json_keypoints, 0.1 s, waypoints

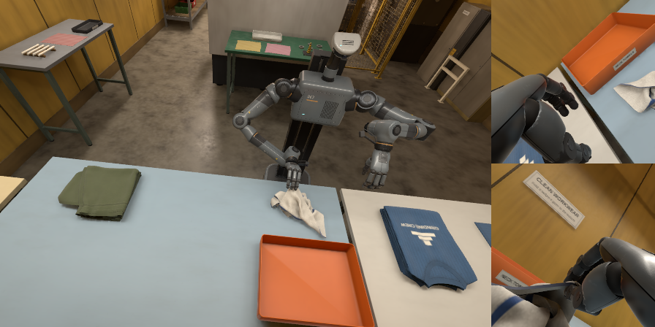R 558 -83 114, 87 2 -50, 50 1 87, 0, tips 17 43 121, 24 56 124, 6 56 124, -13 51 121. L 541 196 249, 1 -1 -100, -100 0 -1, 55, tips 16 -11 123, 27 -83 124, 6 -83 124, -16 -82 121. Base. Camera 1234 -260 959, -67 -7 -74, -19 98 8
{"right": {"points": [453.8, -84.8, 174.3, 552.7, -82.9, 105.6, 562.7, -82.6, 122.9], "thumb": [17.3, 42.7, 121.0], "index": [24.3, 56.1, 124.3], "middle": [5.6, 56.3, 123.8], "ring": [-13.0, 51.4, 121.1]}, "left": {"points": [540.4, 196.6, 368.9, 503.8, 195.6, 248.6, 578.9, 195.8, 249.2], "thumb": [16.3, -11.1, 123.3], "index": [26.8, -82.5, 124.4], "middle": [5.6, -82.7, 124.4], "ring": [-15.8, -82.5, 120.8]}, "base": [0.0, 0.0, 0.000]}

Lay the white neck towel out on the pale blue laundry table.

{"right": {"points": [464.8, -86.7, 213.6, 560.1, -82.5, 140.1, 570.9, -82.0, 156.9], "thumb": [21.9, 71.5, 104.9], "index": [22.4, 35.1, 114.1], "middle": [5.6, 45.7, 118.6], "ring": [-13.0, 51.3, 121.1]}, "left": {"points": [540.2, 196.6, 368.8, 503.9, 195.9, 248.4, 578.8, 195.8, 249.2], "thumb": [16.4, -11.1, 123.3], "index": [26.5, -82.8, 124.4], "middle": [5.6, -82.5, 124.1], "ring": [-15.5, -81.8, 120.8]}}
